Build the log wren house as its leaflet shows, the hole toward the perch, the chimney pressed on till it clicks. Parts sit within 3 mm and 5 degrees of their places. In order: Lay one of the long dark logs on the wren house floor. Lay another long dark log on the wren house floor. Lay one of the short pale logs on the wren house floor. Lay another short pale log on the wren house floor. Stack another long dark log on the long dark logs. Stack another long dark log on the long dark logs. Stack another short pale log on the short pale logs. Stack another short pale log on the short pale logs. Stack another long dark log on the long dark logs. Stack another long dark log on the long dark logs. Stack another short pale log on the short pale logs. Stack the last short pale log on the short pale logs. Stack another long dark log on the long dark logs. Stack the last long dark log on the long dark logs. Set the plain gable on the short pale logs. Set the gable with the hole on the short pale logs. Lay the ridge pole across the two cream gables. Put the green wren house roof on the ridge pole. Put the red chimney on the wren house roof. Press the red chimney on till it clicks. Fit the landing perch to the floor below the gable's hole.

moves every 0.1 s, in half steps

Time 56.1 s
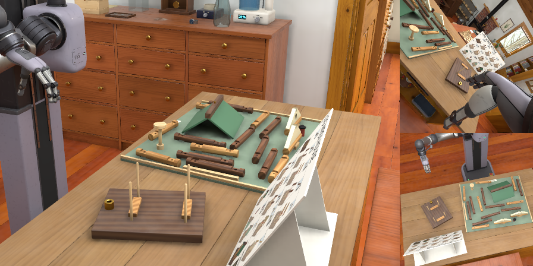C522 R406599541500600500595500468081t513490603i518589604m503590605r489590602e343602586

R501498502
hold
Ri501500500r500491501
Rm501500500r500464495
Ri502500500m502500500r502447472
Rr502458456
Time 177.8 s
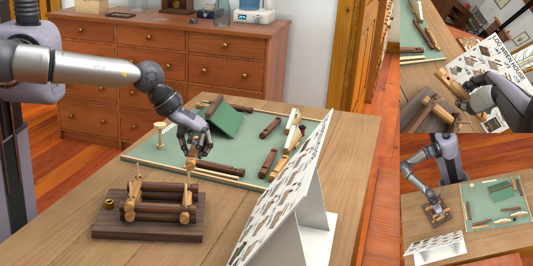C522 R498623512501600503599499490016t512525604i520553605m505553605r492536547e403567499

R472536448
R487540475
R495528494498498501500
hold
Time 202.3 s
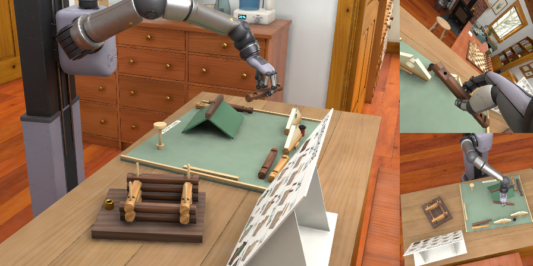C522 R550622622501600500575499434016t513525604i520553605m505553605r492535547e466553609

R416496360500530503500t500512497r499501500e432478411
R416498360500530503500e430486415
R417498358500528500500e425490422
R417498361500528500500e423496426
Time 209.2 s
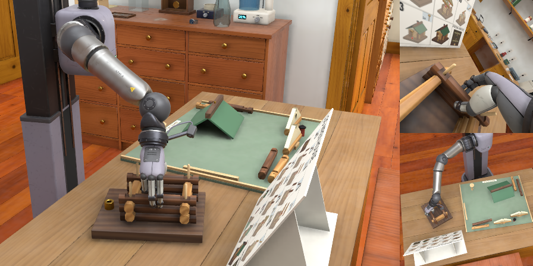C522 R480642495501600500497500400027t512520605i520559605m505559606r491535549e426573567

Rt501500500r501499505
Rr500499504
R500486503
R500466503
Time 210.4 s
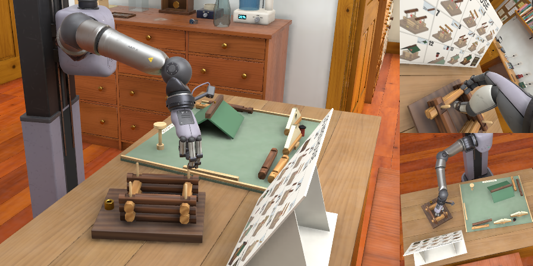C522 R499627515497600507531508405027t513520605i520559605m505559606r491533555e427566569

R561498561507468502500
R532498536
R513498515
R502498506502498499500
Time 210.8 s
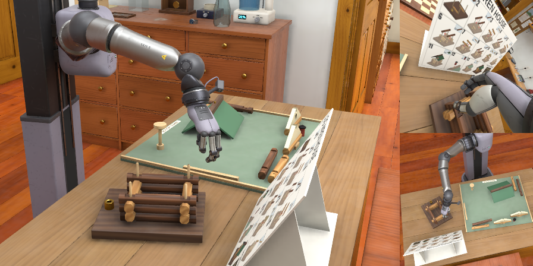C522 R507627522495599510544511411027t513520605i520559605m505559606r491533555e431565571

hold
hold
B500499501
B500494511
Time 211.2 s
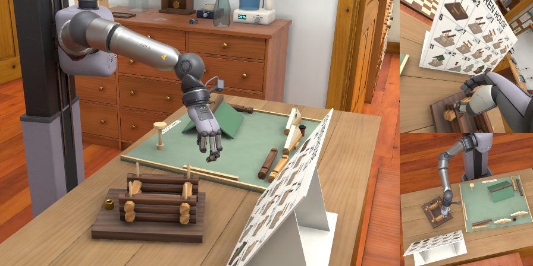C522 R507627523495599510544511411027t513520605i520559605m505559606r491533555e431565571

B501486528
B501478545
B502473554
B502472555
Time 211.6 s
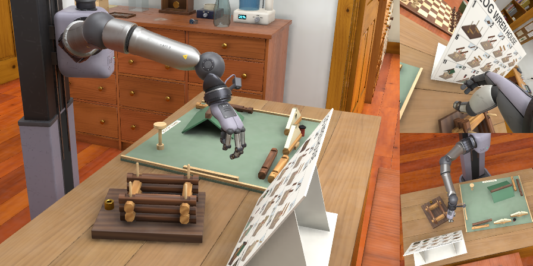C522 R524627528494599510554511417027t513520605i520559605m505559606r491533555e443566567

B502476547
B501484532
B500494514
R497494505
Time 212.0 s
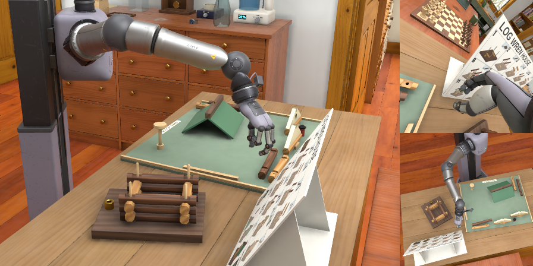C522 R538627534493599509562512423027t513520605i520559605m505559606r491533555e453565565

hold
hold
hold
hold
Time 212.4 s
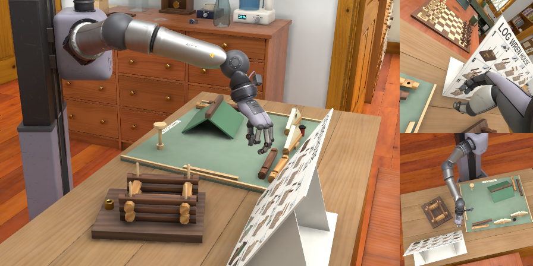C522 R537627534493599509562511422027t513520605i520559605m505559606r491533555e453565565

hold
R501496507500498500500
R512498524501492502500
R528498547503484503500
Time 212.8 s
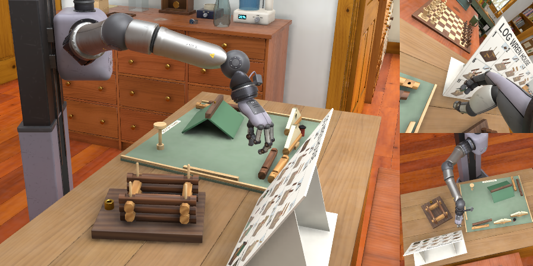C522 R538627535493599509563512423027t513520605i520559605m505559606r491533555e453565565

R548498574503474503500
R563500598504466505500
R573504614505460506500
R575514617506456508500
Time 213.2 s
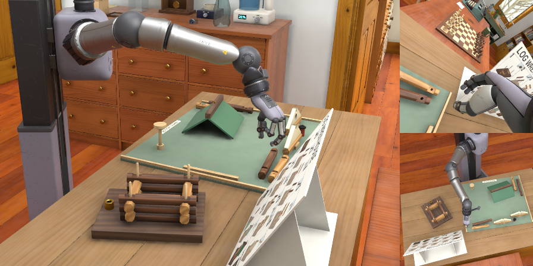C522 R547627549488599510575515436027t513520605i520559605m505559606r491533555e461565571

R566536606505456506500
R554558588505460506500
R534572557504468505500
R518574532503476503500
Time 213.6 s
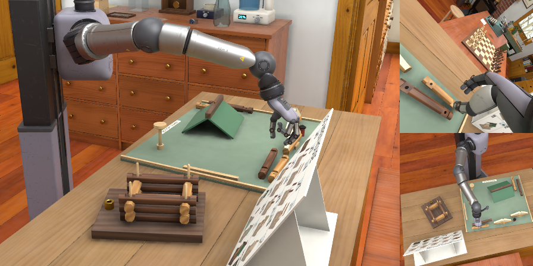C522 R557635565482598509587520456027t513520605i520559605m505559606r491533555e471571579

R506564513501486502500
R501548504
R500528503
hold
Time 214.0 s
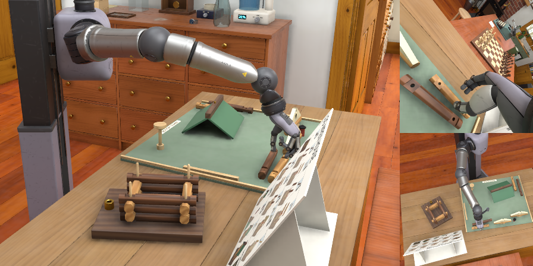C522 R558645566480598509590521462027t513520605i520559605m505559606r491533555e473576581

hold
hold
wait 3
R496496501
hold
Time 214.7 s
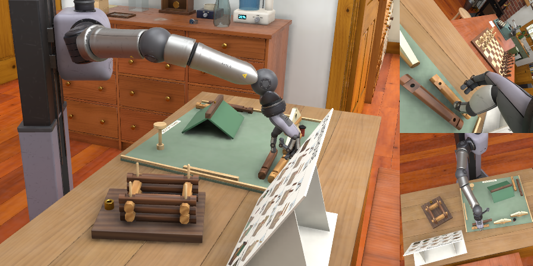C522 R558645566480598509590521461027t513520605i520559605m505559606r491533555e473577581

hold
hold
R498512501496500495500e496506493
R500526503495500491500e493510488
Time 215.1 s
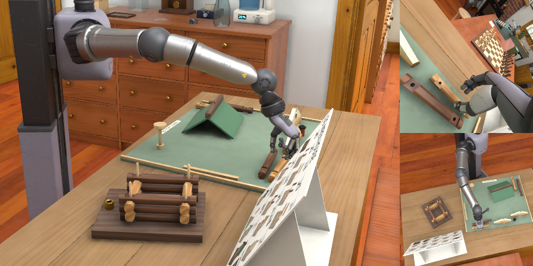C522 R558645566481598508590521461027t513520605i520559605m505559606r491533555e473576580

R498542501495500491500
R498548501497500490500
R497546503
R497538503
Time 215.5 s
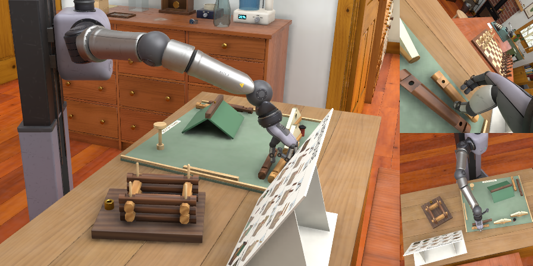C522 R558653566486599506591515461027t513520605i520559605m505559606r491533555e473579579

R497524503
hold
R498502501
hold
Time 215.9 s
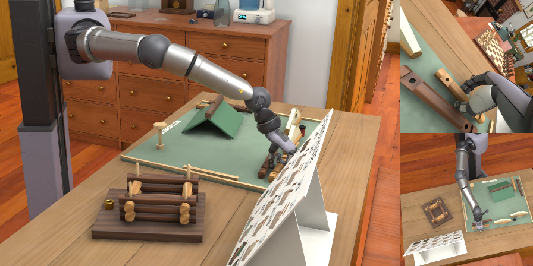C522 R558657566487599506591514461027t513520605i520559605m505559606r491533555e473581579

hold
Rt500505500i500496500m500495500
Rt500506500i500495500m500494500
Rt500506500i500495500m500494500
Rt500505500i500495500m500494500
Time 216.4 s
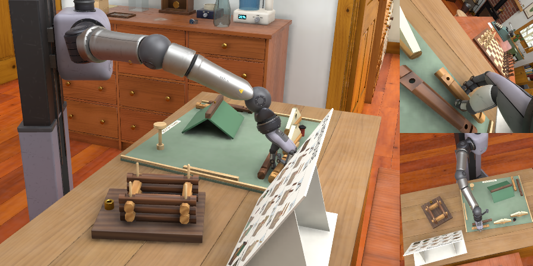C522 R558657566487599506591515461018t513524605i520555605m505554606r491533555e473581579

Rt500501499i500499500m500498499
Rt500506498i500498499m500497498
Rt501511497i499497499m500496498r500501498
Rt501514496i499495498m500494497r500500497
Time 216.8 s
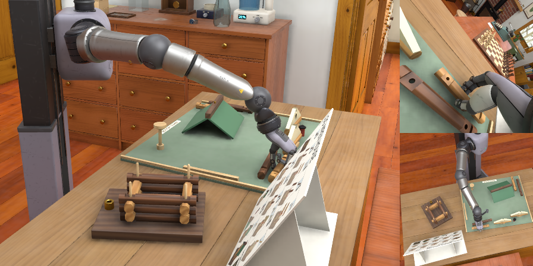C522 R558657566487599506591515461017t513524605i520554605m505553606r491534555e473581579

R498494501t501512497
R498480501i499494498r500500498
R498460501r500500498
R498426501500498500500r500500498
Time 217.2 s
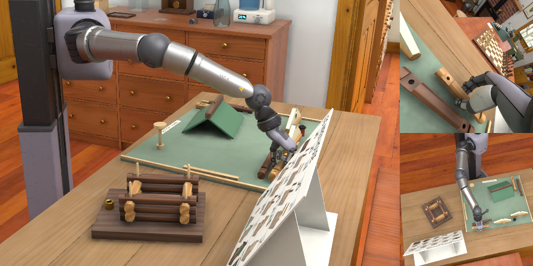C522 R558654566487599506591515461016t513525605i520553605m506553605r491534551e473579579

R497396503500494500500
R492368499499490498500r500501498
R481356490499486498500
R455368462499484498500e435452452
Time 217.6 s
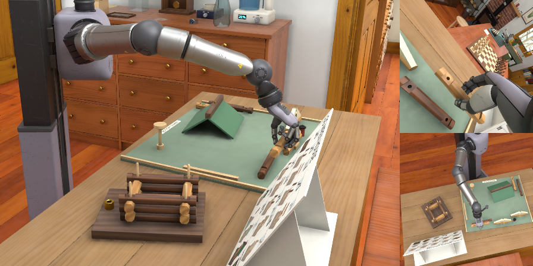C522 R557635565487599505593514465016t513525605i520553605m506553605r491535549e468570576

R428392435499484498500t501512496i500495499r500501498e415470435
R404432411500484500500e398496423
R388464398500484500500
R382488395500484500500
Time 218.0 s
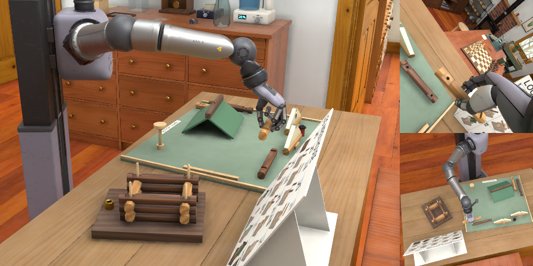C522 R543621552488599503596513474016t513525604i520554605m506553605r491535547e452567564

R380496394499486498500
R381498393499486498500
R381500393499484498500
R382500395500484500500
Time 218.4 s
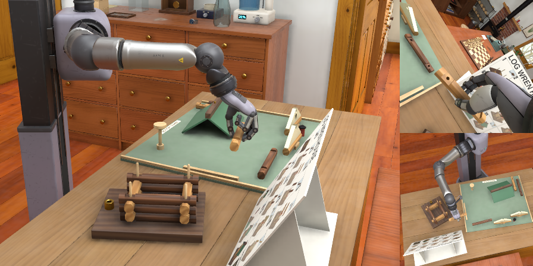C522 R523620533489599501598511483016t513525604i520554605m506553605r491535547e433578554

R382502395500484500500e438588484
R386502397500486500500e451568494
R392506403500486500500
R410516419500490500500
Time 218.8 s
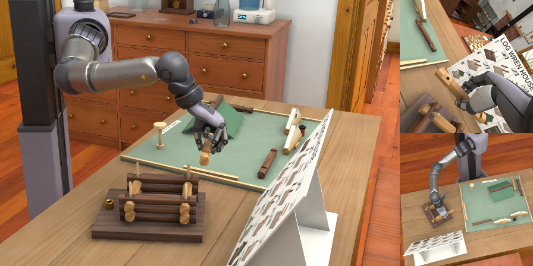C522 R505621515490599501599510492016t513525604i520554605m506553605r491535547e424591552

R433528441500492500500
R462534466
R483534486498498501500
R495522497
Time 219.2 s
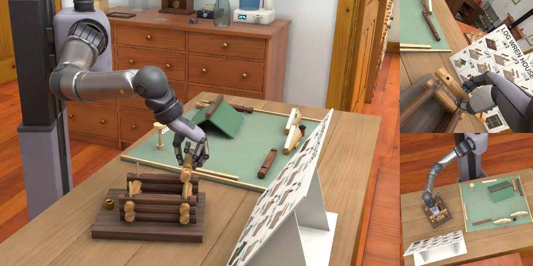C522 R496626507490599501599510495016t513525604i520554605m506553605r491535547e422594552

R498512501
hold
hold
hold
hold
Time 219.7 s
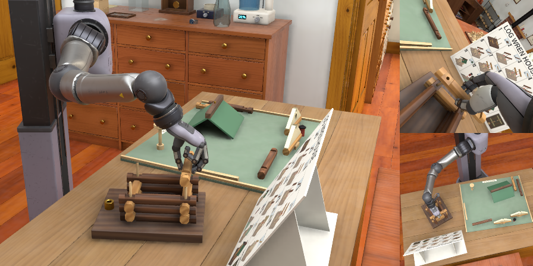C522 R496628507490599500599510495016t513525604i520554605m506553605r491535547e422595552

hold
hold
R501498504
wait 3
R497500500504498492500
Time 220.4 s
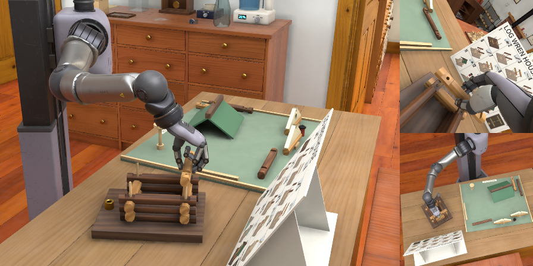C522 R496628507490599500599510495016t513525604i520554605m506553605r491535547e422595552

R496502498506496485500
R496502498504496486500
R497500500
hold
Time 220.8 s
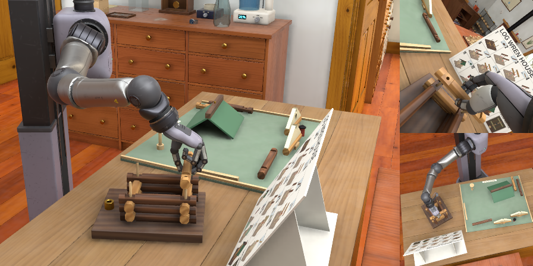C522 R496629506496600503600504497016t513525604i520554605m506553605r491535547e420597553

Rt501511497i499494498m499494498r500501500
hold
hold
R500500503
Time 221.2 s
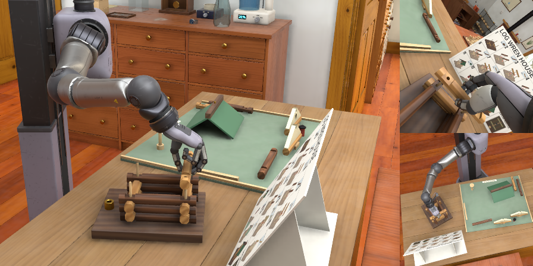C522 R496629506496600503600504498016t513525604i520553605m505553605r491536547e420597553

R500502503502500499500
R500504503
R500506503
R500506503
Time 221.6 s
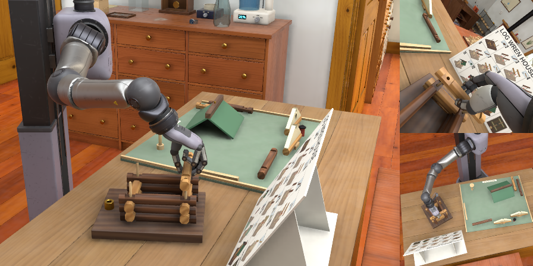C522 R496630507497600503600503498016t513525604i520553605m505553605r491536547e420597553

R500506503
R500506503
R500508503
R500506503
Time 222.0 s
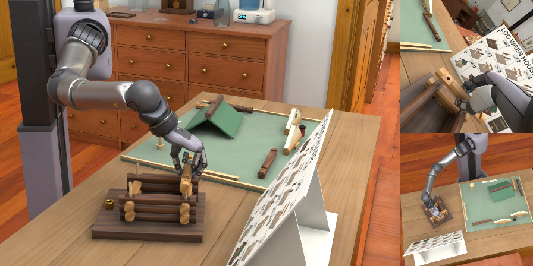C522 R496631507497600503600503498016t513525604i520553605m505553605r491536547e420598553

hold
R500500503
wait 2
R500510503497500500500
R500520503497498500500
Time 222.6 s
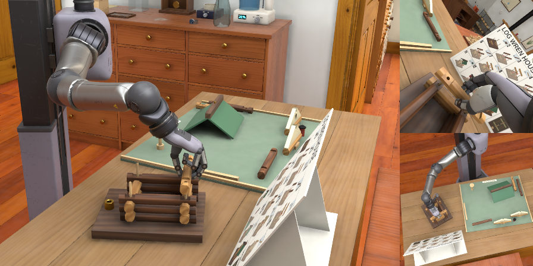C522 R496632507497600503600503498016t513525604i520553605m505553605r491536547e420598553

R498530504
R498530504497498500500
R498528504
R500522503
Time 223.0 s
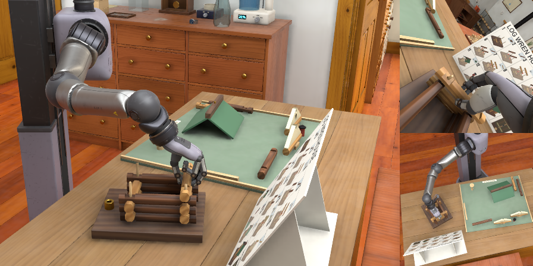C522 R496637507497600502600503499016t513525604i520553605m505553605r491536547e419600553

R500514503
hold
hold
hold
Rt500508498i499495499m500496499
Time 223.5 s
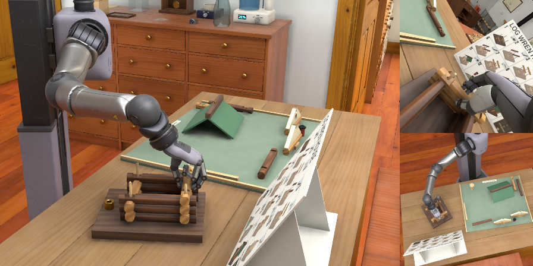C522 R496639507497600501600503499016t513525604i520554605m505553605r491536547e419600553

Rt500503500i500498500m500499500
Rt500499500i500501500m500501500
Rt500498500i500502500m500502500
Rt500497500i500503500m500503500
Rt500497500i500504500m500504500
Ri500503500r500499502
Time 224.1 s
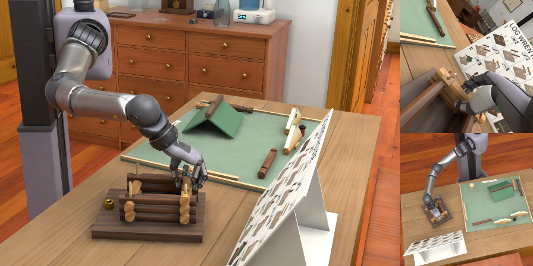C522 R496639507497600501600503499024t513521605i520558605m505558606r491536547e419600553

Rt500498500r500498505
Rr500498506
Rr500499505
R500496503
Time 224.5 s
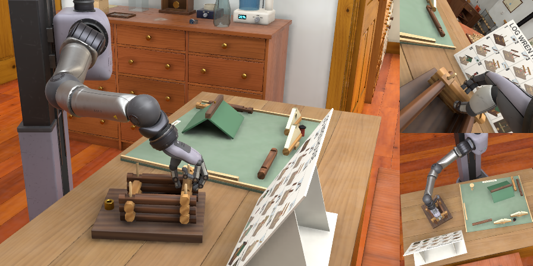C522 R496639507497600501600503499026t513520605i520559605m505559606r491534554e419600553

R500484503r500500502
R499468506
R501444517500496500500
R505430540499492498500
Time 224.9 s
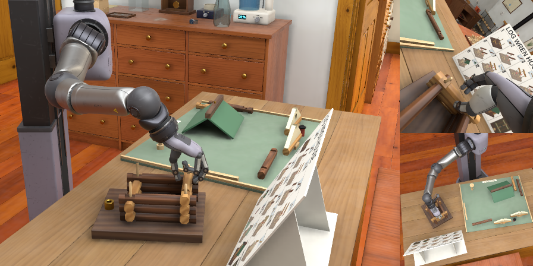C522 R496633508497600501600503500026t513520605i520559605m505559606r491534555e418600553

R509440583499484498500
R510462626500478497500
R512484653500474497500
R514494665501472494500e465544514
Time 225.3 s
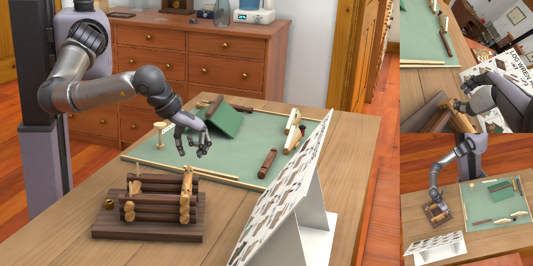C522 R498627528499600500599501512026t513520605i520559605m505559606r491534555e413604554

R515498669502472496500e475538513
R516500671502470496500e483528511
R516500671502470496500e492516506
R518500669502470496500e501504502
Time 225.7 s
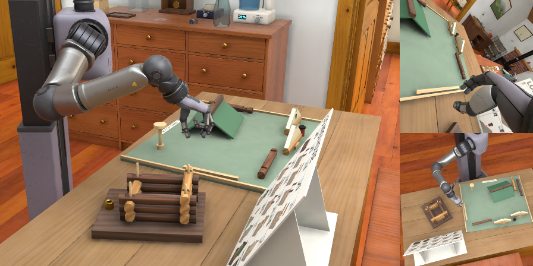C522 R500627556501600500596499528026t513520605i520559605m505559606r491534555e409609556

R518502669503470495500e509496498
R518500669503470495500e518486493
R516500671505470496500e530472489
R516500671503470497500e547456485
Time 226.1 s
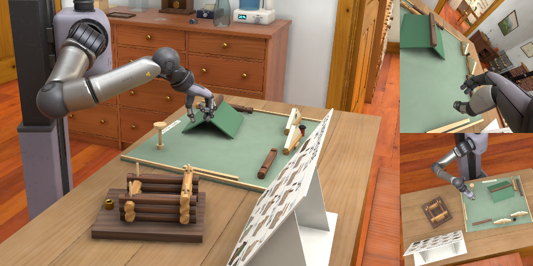C522 R503627584504600502590496544026t513520605i520559605m505559606r491534555e412607555

R516502671503470497500e557434481
R516502671503470495500
R518502669505470496500
R516500668505472496500
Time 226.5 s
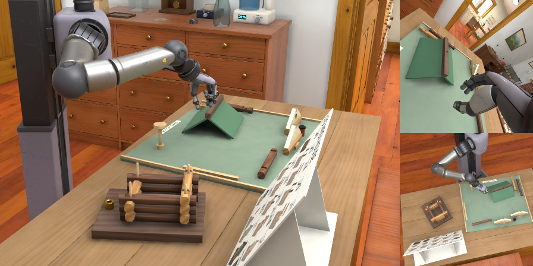C522 R506627612506600503581494559027t513520605i520559605m505559606r491534555e423593552

R516502668505472496500
R516502668505472496500e631352558
R516502668505470496500e637378582
R516502671505470496500e635406598
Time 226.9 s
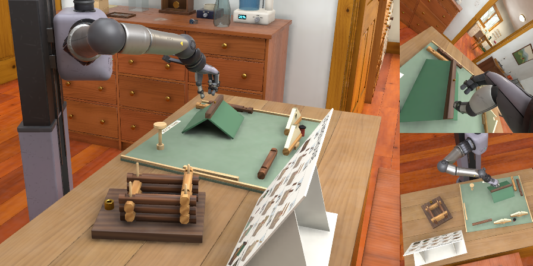C522 R508627640507600506570491571027t513520605i520559605m505559606r491534555e445567560

R515502672506470498500e628430612
R516502673506470498500e619452620
R515506672506470498500e610472627
R515514666505470496500e598490629
